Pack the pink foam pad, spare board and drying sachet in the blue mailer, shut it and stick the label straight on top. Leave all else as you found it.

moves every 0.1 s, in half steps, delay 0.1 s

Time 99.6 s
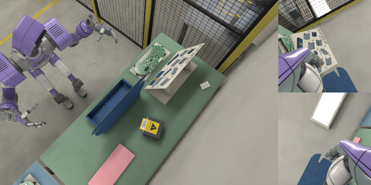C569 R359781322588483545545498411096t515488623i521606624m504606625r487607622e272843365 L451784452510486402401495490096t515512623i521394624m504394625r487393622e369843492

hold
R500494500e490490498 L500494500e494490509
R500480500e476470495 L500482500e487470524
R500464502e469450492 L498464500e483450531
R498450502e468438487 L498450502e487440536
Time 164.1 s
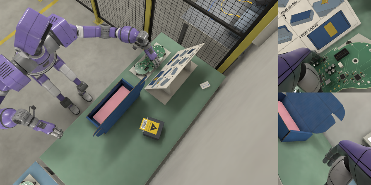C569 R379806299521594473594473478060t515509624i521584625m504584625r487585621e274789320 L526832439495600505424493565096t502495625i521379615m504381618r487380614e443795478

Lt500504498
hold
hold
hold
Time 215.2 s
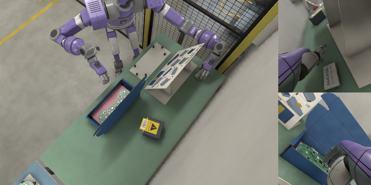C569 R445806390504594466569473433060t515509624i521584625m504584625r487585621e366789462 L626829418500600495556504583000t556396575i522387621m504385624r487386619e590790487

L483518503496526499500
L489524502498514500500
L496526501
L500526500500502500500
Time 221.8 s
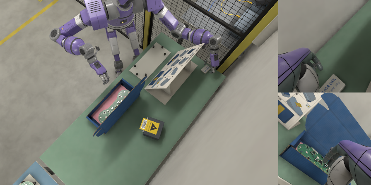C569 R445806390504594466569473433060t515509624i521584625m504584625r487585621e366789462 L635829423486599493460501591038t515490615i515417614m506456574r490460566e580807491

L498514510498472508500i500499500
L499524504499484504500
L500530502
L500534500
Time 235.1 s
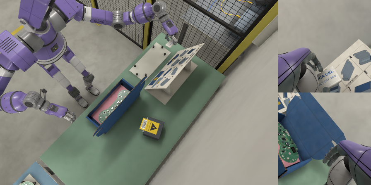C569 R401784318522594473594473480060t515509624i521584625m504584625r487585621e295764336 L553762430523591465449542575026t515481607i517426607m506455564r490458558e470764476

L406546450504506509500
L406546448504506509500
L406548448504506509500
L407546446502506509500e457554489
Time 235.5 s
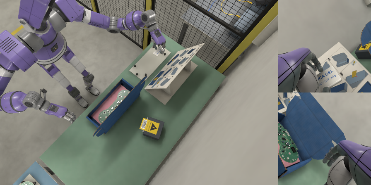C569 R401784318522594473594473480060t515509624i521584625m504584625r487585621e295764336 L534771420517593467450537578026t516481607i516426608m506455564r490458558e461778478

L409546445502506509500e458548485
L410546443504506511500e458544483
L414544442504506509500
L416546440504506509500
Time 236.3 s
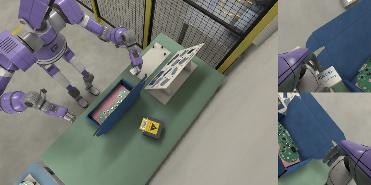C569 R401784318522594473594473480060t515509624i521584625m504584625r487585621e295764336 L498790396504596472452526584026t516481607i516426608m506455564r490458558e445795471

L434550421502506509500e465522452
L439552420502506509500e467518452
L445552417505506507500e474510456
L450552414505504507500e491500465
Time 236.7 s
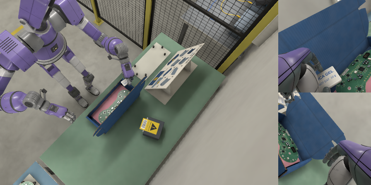C569 R401784318522594473594473480060t515509624i521584625m504584625r487585621e295764336 L484801380496597474454521586026t516481607i516426608m506455564r490458558e438800462

L456554414503504507500e506492473
L465556421503504507500e511490478
L476560446e514492493
L488566471500502502500e507498507
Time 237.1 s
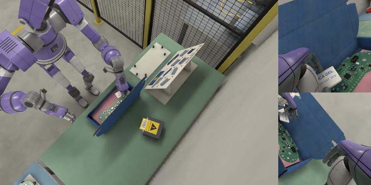C569 R401784318522594473594473480060t515509624i521584625m504584625r487585621e295764336 L474812363491597478456516588026t516481607i516426608m506455564r490458558e438799455

L498566491e495506513
L500562498
L502552502
L502540502
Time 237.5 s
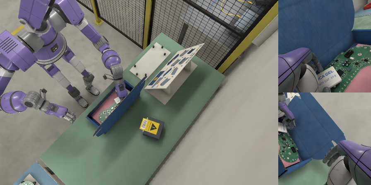C569 R401784318522594473594472480060t515509624i521584625m504584625r487585621e295764336 L472825359489597478457515589025t516481607i516426608m506455564r490458558e437799456

L502522500
hold
hold
hold
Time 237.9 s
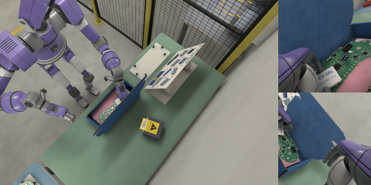C569 R401784318522594473594472480060t515509624i521584625m504584625r487585621e295764336 L473830359490597478457516589025t516481607i516426608m506455564r490458558e436800457

R514506482511504496500 Lt500498499i500502499
R527510467522508494500 Lt499500500i500501500
R533512456528510493500 Lt500501500i500499500
R532510453528510491500 L500498500t500502500i500498500
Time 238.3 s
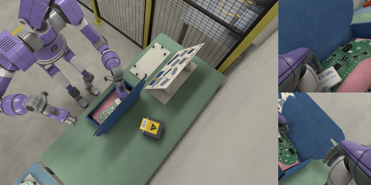C569 R405786314523595482593472474060t515509624i521584625m504584625r487585621e298764334 L473830359490597478456516589026t516481607i516426608m506455564r490458558e436800457

R530510453526512491500 L498482502t500503501i500496500
R528510453526512491500 L497462504t499507506i499493506m500501505r500501504
R526508454526512491500 L495436503t499506506m500500506r500501505
R526508454528510491500 L496420509m500500506r500501506
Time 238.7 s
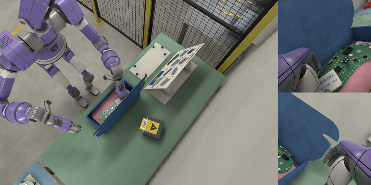C569 R411788305528596499589474462060t515509624i521584625m504584625r487585621e305767331 L472825359490597478456516589034t515486611i516419612m506456567r490459560e437800457

R526508454528510491500 L505416527497494505500i500499501m500501505r500501504
R526508454526512493500 L518432551493490515500m500501504r500501503
R527508457526512493500 L535450577489484522500
R526508462526510493500 L551466592489480526500
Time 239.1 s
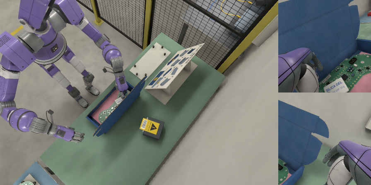C569 R417789296534593515584478450060t515509624i521584625m504584625r487585621e313771329 L474810366485595474451516586037t515489613i515418614m506457574r490460565e440798460

R526508462526512491500 L563474601486478530500
R526508464526512491500 L566478595486478530500
R527510469526512493500 L575480591486478530500
R528510473526510493500 L581484584486478530500
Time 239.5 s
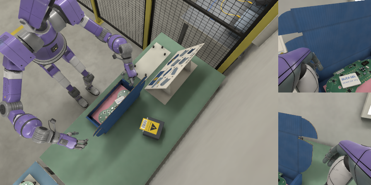C569 R422791289541586530578484440060t515509624i521584625m504584625r487585621e323774328 L486804386472588461435513575037t515489613i515418614m506457574r490460566e441798473

R527510477526510493500 L592486572484478529500
R529510479528512491500 L601488557484476529500e529478500
R530512482528512493500 L607484528486478528500e542470472
R529514486526512493500 L605482497487478526500
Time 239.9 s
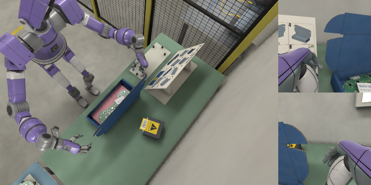C569 R428792285548576543573493432060t515509624i521584625m504584625r487585621e332775328 L505801399462575446422505562037t515489613i515418614m506457574r490460566e446794478

R531514490526512493500 L588476457490482520500
R530512494526512493500 L571472433492486517500
R519508496515506495500 L538480442496492509500
R507504497505502497500 L513494474
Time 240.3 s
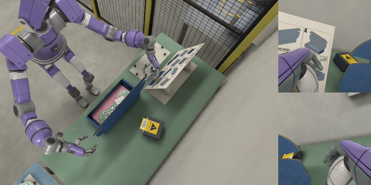C569 R435795283554565553568503426060t515509624i521584625m504584625r487585621e340776328 L522795390457564437416497554037t515489613i515418614m506457574r490460566e457785466

hold
hold
hold
hold
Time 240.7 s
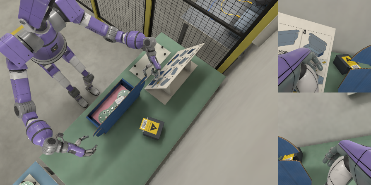C569 R435795283555565553567503426060t515509624i521584625m504584625r487585621e341777328 L523795389458564436415497553037t515489613i515418614m506457574r490460566e458783463

hold
L502500500
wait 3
L500500500t500501501i500499502m500500501
Lt501505506i500493507m500499512r500501505
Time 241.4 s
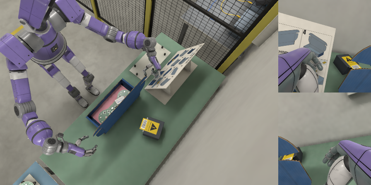C569 R435795283555565553567503426060t515509624i521584625m504584625r487585621e341777328 L523795388458564436415497553037t515489613i515417614m506457574r490460566e458783463

Lt501513510i502485510m499489532r500498526
Lt498518509i504481508m498461546r498472551
Lt498515504i506486503m498441536r497444548
Lt501509500i502494500m499451516r497444526
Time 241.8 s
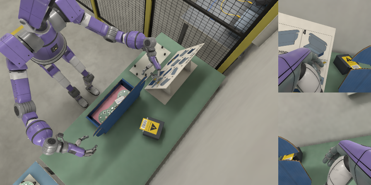C569 R435795283555565553567503426060t515509624i521584625m504584625r487585621e341777328 L523795388458564436415497553076t514506624i518397624m504432618r488447609e458783463

Lt501504499i502499500r500466504
Li501500500m500492499r501484498
Lr501490498
hold
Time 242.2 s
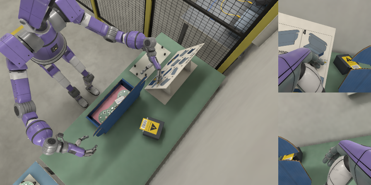C569 R435795283555565553567503426060t515509624i521584625m504584625r487585621e341777328 L523795388458564436415497553096t515512623i521395624m504395625r487398622e458783463

Lr500497500
hold
R502500502t500503500i500498500m500498500r500498500 L498500498t500494501i500506501m500502500r500503500
R510500512t500506500i500495500m500495500r500492500 L490500488t500488501i500512501m500508500r500509500
R520500524i500495500m500495500r500495500 L478500475t500485501i500515501m500512500r500512500
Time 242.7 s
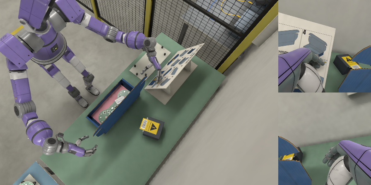C569 R435795283555565553567503426058t515511624i521583625m504583625r488584621e341777328 L523795388458564436415497553096t515508624i521399625m504395625r488396622e458783463

R525500529t500505500i500495500m500495500r500495500 L474500468498500498500t500487500i500512500m500512500r500512500
R527500530t500504500i500495500m500495500r500496500 L472500468t500488500i500512500m500512500r500512500
R525500529t500504500i500496500m500496500r500496500 L475502471t500487500i500512500m500512500r500512500
R525500529t500501500i500499500m500499500 L475500471t500488500i500511500m500512500r500512500
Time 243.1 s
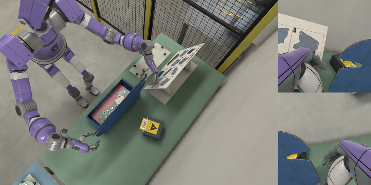C569 R440795289555565553567502426044t515517624i521576625m504576625r488577621e341778329 L517795382459565436415498553062t515491624i521416625m504412625r488412622e455786461

R523500527t500506499i500496499m500498499 L477500471t500496500i500505500m500512500r500511500
R523500527t500499500i500499500m500499500 L477500473t500498500i500504500m500505500r500505500
R516500520t500504500i500497500m500498500 L485500483t500502500i500501500r500504500
Rt500499500i500501500m500500501 Lt500496500i500504500m500500499
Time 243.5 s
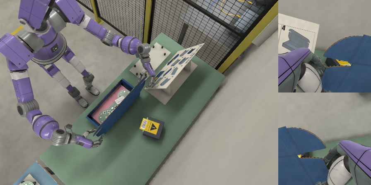C569 R445795295555565553567503426039t515520624i521573625m504574625r488575621e343780331 L513795376459564436415498553044t515483624i521425625m504423625r488423622e453788459

Ri500501500 Lt500499500i500501500m500502500
Rt500499500m500501500 L500500500t500497500i500502500m500501500
Lt500499500i500499500m500502500
hold
Lm500501500
hold
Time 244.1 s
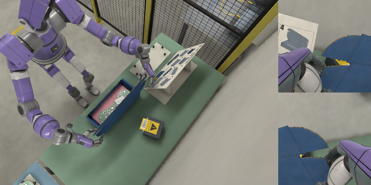C569 R445795295555565553567503426040t515520624i521574625m504575625r488575621e343780331 L513795376459564436415498553040t515481625i521426625m504425625r488425622e453788459

L498500502
hold
L500500500
hold
Rt500504501i500496500m500495500r500495500 Lt500495500i500505500m500505500r500505500
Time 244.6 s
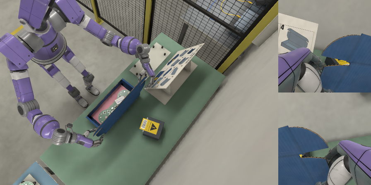C569 R445795295555565553567503426040t515520624i521574625m504575625r488575621e343780331 L512795376459564436415498553040t515481625i521426625m504425625r488425622e453788459

hold
Rt500504500i500496500m500495500r500495500 Lt500495500i500505500m500505500r500505500
Rt500505500i500496500m500495500r500495500 Lt500495500i500505500m500505500r500505500
Rt500505500i500496500m500495500r500495500 Lt500495500i500505500m500505500r500505500
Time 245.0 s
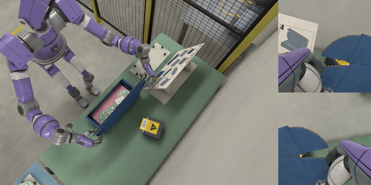C569 R445795295555565553567503426031t515524625i521570625m504569625r488569621e343780331 L512795376459564436415498553029t515476625i521431625m504431625r488431622e453788459

Rt500504500i500496500m500495500r500495500 Lt500495500i500506500m500505500r500505500
Rt500505500i500496500m500495500r500495500 Lt500495500i500506500m500505500r500505500
Rt500505500i500496500m500495500r500495500 Lt500495500i500506500m500505500r500505500
Rt500505500i500495500m500494500r500495500 Lt500495500i500506500m500505500r500505500
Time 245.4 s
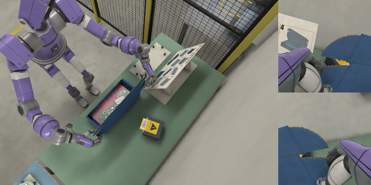C569 R445795295555565553567503426019t515530625i521564625m504563626r488563622e343780331 L512795376459564436415498553016t515469625i521439626m504438625r488437622e453788459

Rt499505500i500495500m500494500r500495500 Lt499495500i500506500m500505500r500505500
Rt499505500i500495500m500494500r500495500 Lt499495500i500506500m500505500r500505500
Rt500505500i500495500m500494500r500495500 Lt500495500i500506500m500505500r500505500
Rt500505500i500495500m500494500r500495500 Lt500495500m500505500r500506500
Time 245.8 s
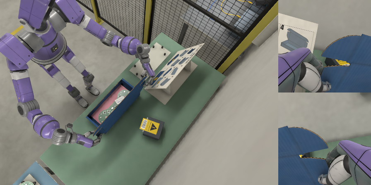C569 R445795295555565553567503426006t515536625i521558625m504555626r487557622e343780331 L512795376459564436415498553003t515463625i521446626m504444625r488443622e453788459

Rt500505500i500495500m500499499r500495500 Lt500499499m500503500r500501500
Rt500501499i500495500r500500499 Lt501492497i499505498m500501499r500502499
Rt501508497i500498499m500496498r500498499 Lt502485494i499508496m500501498r500503499
Rt501514495i499496497m500494498 Lt502481493i499510496m500503498r500503499
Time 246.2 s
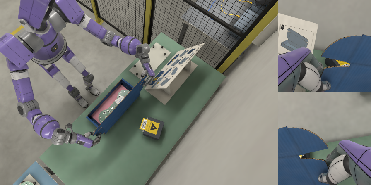C569 R445795295555565553567502426001t515537625i521553626m504554625r487555622e343780331 L512795376459564436415498553000t515462624i521449626m504447625r487446622e453788459

Rt502520493i499493496m500492498r501497499
Rt502519493m501493497r501497499 Lt502483494i499510496r501504498
hold
hold
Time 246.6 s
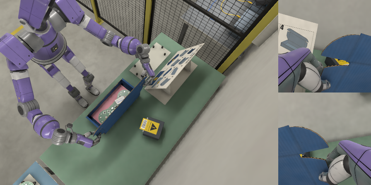C569 R445795295555565553568502426000t515540624i520553624m504553626r488554622e343780331 L512795376459564436415498553000t515461624i521448626m504447625r488446622e453788459

Lr500503499
R498500500500504500500 L500500502500496500500
R498500502500508500500 L497500504502492500500
R495500505500516500500 L493500505502484500500
R492500509500528500500 L491500506500474500500
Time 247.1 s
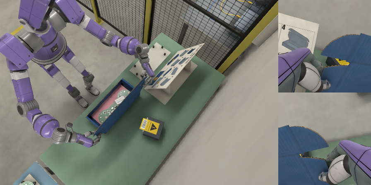C569 R445795296557565550565502424000t515540624i520553624m504553626r488554622e342781331 L512795376461565435413498550000t515461624i521448626m504447625r487446622e452789459

R489500514500536500500 L486500509500464500500
R489500516500538500500 L482500509500460500500
R491500516500538498500r500496498 L482500507498460500500
R492502517502540498500 L483500505498462502500t502484494r501506498
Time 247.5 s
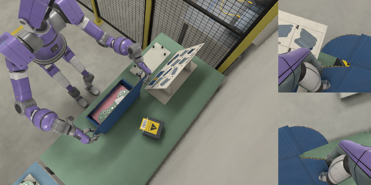C569 R443795297567565535545501410000t515539624i520552624m504553626r488555622e336785335 L510795377479565427404499527000t514461624i521449626m504446625r487445623e444796461

R494502517503540496500 L481502502498462502500
R494502517501540496500 L481502502496460501500e453524488
R496502518501538496500 L482502500496462501500e460518494
R498502518501540496500 L480502498496462501500e465516493
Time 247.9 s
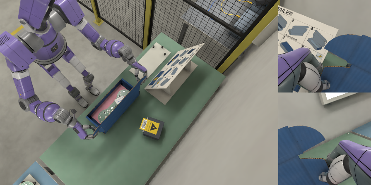C569 R442795300576563514518501402000t515540624i520552624m504553626r487555622e336793343 L507795379500563422400499499000t514461624i521449625m504446625r487444623e434801459

R498502518501540496500 L480502496496462499500e466514487
R500502520501540496500 L481502494496460499500e467512483
R502502521501540494500 L481502492494460499500e470508478
R504502519501540494500 L481504492494462499500e473506474
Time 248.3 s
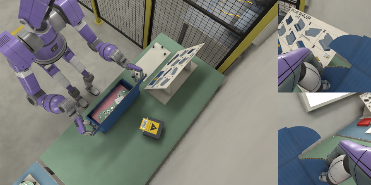C569 R441795303579561492490500401000t514540624i520552624m504553626r487555622e342800354 L505795379522561424404500471000t514461624i521449625m504446625r487445623e427804458

R504504519501538496500e544516544 L482504490496462499500e479502471
R506504520499538496500t502517493i500495498m500492496e539506528 L482504488496462499500r501507497e484498468
R509504518499538496500e538500516 L482504488496462499500e490496467
R511504518499538496500e543496511 L482504486496462497500e495494466
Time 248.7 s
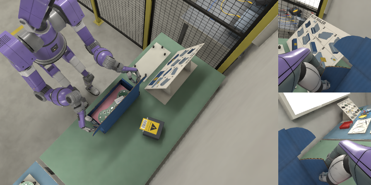C569 R442795305576558470464500407000t514539624i521552624m504553626r487555622e350804363 L502795378543558431415500447000t514461624i521449625m504446625r487445622e423805452

R512502519499540496500e547492508 L485504485496460497500e502490462
R513504517498540498500e549488502 L487504485496460497500e506486458
R513504517498538498500e554486505 L487504483496460497500e511482457
R513502517496538497500e558486516 L487504483496462497500e513478454
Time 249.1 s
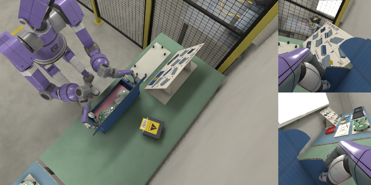C569 R443795308566555449439499420000t514539624i521552624m504553626r487554622e359803365 L500795376562555444433500426000t514461624i521449625m504447625r487446622e423803446

R513502515496532497500 L491502486498468498500e512478460
R509502508498518498500 L496502491e509486475
L499502496500494500500
hold
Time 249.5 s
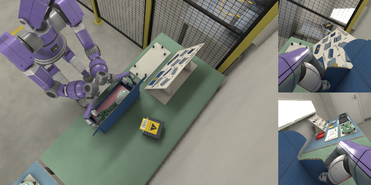C569 R444795309557552437426499433000t514539624i521552624m504553626r487554621e368800368 L498795375572553455447501415000t514461624i521449625m504447625r487446622e425800438

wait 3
R502502500
hold
hold
R497502493502486500500t502516494m500494497 L505502503500516502500t503485495i500508497m501502499r501505498e514506529
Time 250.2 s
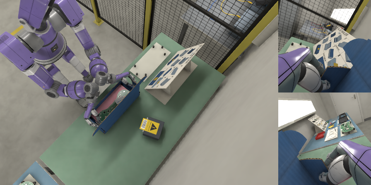C569 R444795310557553437426499433000t515539624i521552624m504553626r487554621e368800368 L498795375572553456448501415000t514461624i521449625m504447625r487446622e425800438

R492502488504470503500t501507498i500498499m500497499r500498499e449506467 L511500508502532502500t501493498i500504499m500501500r501502499e538508563
R489502483504462503500t499500500i500501500m500501500r500501500e435506456 L514500511502540502500t499500500i499500500m500499500r500499500e557502581
R489502483504460503500t500499500r500502500e435502458 L514500511501540504500t500501500i499499500r500499500e555496581
R489502483504460503500t500499500i500502500m500502500r500502500 L514502509503540505500t500502500i500497500m500498500r500498500e535498570
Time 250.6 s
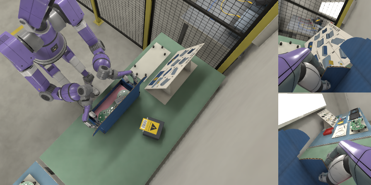C569 R443795308568555451441499419001t515538625i521554625m504554626r487555621e360801362 L500795376561555442431501428001t514462625i520448626m504446625r487445622e431801448

R491500484504462503500t500498500i500502500m500502500r500502500 L514500509503540505500t500502500i500497500m500498500r500498500e518500561
R491500482503462505500t500496500i500504500m500504500r500504500 L514498509503542505500t500504500i500495500m500496500r500496500e520496561
R493498482503462505500t500491500i500510501m500511500r500508500 L514498511504540503500t500509500i500490499m500491500r500489500e528488563
R487498483501462504500t500488500i500513501m500511499r500513500 L515498515504538503500t501512500i500488499m500488500r500486499e532482566
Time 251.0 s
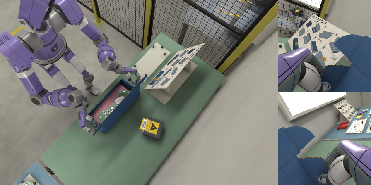C569 R442795305576558472465500406008t515535625i521557625m504558626r487559622e347800355 L502795377540558429413499451008t514466625i520443626m504442625r487441622e437800462

R477498485502462502500m500510500 L513500525504536503500t501508500i500489500m500490500r500490499e532478574
R458498487502464500500r501505500 L508498542502534500500r500496500
R447498489502466500500 L503498556500532500500
R454496487500466500500 L506496550498532502500r500501500
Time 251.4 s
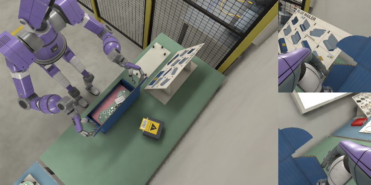C569 R436795303580559493490501400030t515524625i521569626m504569626r487570622e333795347 L503795383521560423404500474030t515475625i520431626m504431625r487429622e443796477

R469496481500464498500 L514496533498534502500
R493496474502462498500 L522496511498536502500
R508494471505460497500 L529494496498540502500
R514492470503460496500 L533494490495540503500
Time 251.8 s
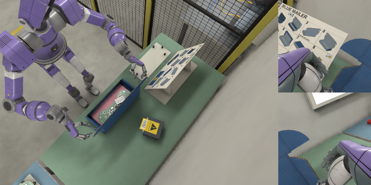C569 R431794300580559515517502401031t515524625i521569626m504570626r488570622e318785339 L505794388500559419400498499030t515476625i520431626m504430625r487430621e448788492

R514494470503462496500 L533494490495540503500
R517494469503462496500 L533494490495540503500
R517494469503462496500 L533494488496538501500
R520496473503462495500 L529496486496538501500
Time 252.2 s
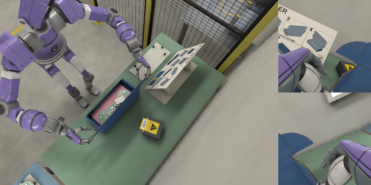C569 R434793295574556537543503410031t515524625i521569626m504570626r488570622e318772329 L511793386476556421404497527030t515476625i520431626m504430625r487430621e458776495

R522498480503460495500 L522498482496540501500
R525500487503458495500 L517500477495540503500
R527500489503458495500 L515500475493540503500
R526502493501460494500 L513500476494538501500
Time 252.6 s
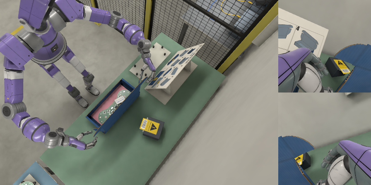C569 R438792292562552558567503426031t515524625i521569626m504570626r488570622e329771325 L514792383454553428415497552030t515476625i520431626m504430625r487430621e464772486

R527500497501464496500 L507500475494536501500
R526498511500472498500 L493500474498528500500
R525500526500480498500 L479500471498520500500
R519500537500484500500 L468500475500516500500
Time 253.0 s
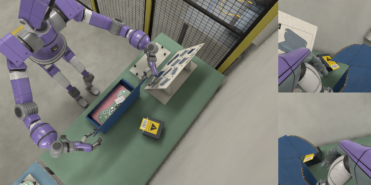C569 R443792293548550572582502443031t515524625i521569626m504570626r488570622e347770325 L514792378438550439429499571030t515476625i520431626m504430625r487430621e467770469

R514500540500482500500 L460500478500518500500
R514498540498478500500t501500500 L460500478500522498500
R516502540498476498500 L462502476498524498500
R509502537492478488500 L466502487490520490500t501501500
